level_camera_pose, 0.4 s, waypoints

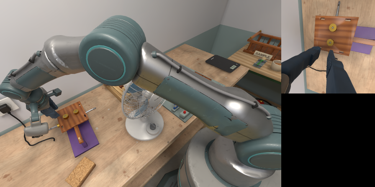R -423 509 393, -12 96 26, 41 28 -87, 24. Base. Camera 658, -3 70 71, 100 4 0
R394627348488596526541528413024 B500500500

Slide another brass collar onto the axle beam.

R418615365501598519498519402024
